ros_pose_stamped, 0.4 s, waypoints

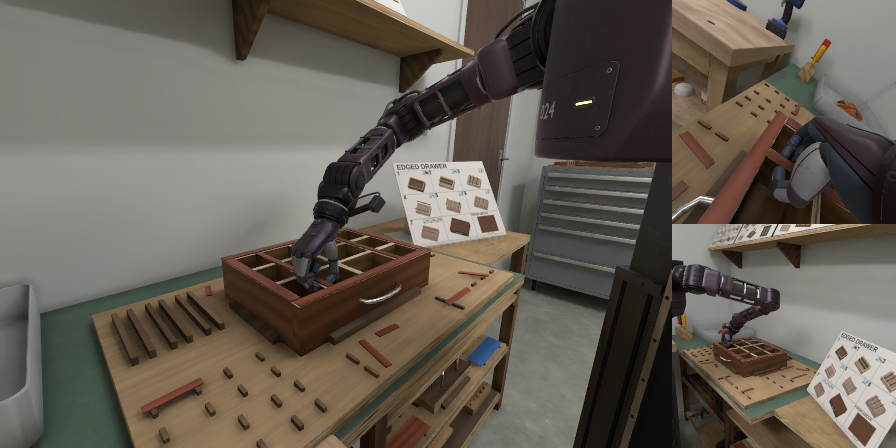R 395 -109 90, -13 11 -99, 63 77 0, 6, tips 15 24 91, 15 49 92, 6 37 62, -9 34 55, -18 33 50. Base. Camera 311 354 322, 12 -96 -25, -99 -13 0
pose: {position: {x: 0.3949, y: -0.1086, z: 0.0900}, orientation: {x: -0.334, y: -0.939, z: -0.030, w: 0.081}}
gripper: {position: 0.0062}
thumb: {thumb_x: 0.0148, thumb_y: 0.0241, thumb_z: 0.0909}
index: {index_x: 0.0153, index_y: 0.0493, index_z: 0.0924}
middle: {middle_x: 0.0057, middle_y: 0.0366, middle_z: 0.0620}
ring: {ring_x: -0.0087, ring_y: 0.0342, ring_z: 0.0552}
little: {little_x: -0.0181, little_y: 0.0325, little_z: 0.0498}
base: {forward: 0.0000, left: 0.0000, turn_left: 0.000}

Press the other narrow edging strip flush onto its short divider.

gripper: {position: 0.0000}
thumb: {thumb_x: 0.0147, thumb_y: 0.0293, thumb_z: 0.0885}
index: {index_x: 0.0163, index_y: 0.0432, index_z: 0.0899}
middle: {middle_x: 0.0057, middle_y: 0.0366, middle_z: 0.0579}
ring: {ring_x: -0.0087, ring_y: 0.0342, ring_z: 0.0520}
little: {little_x: -0.0171, little_y: 0.0325, little_z: 0.0478}
base: {forward: 0.0000, left: 0.0001, turn_left: 0.000}
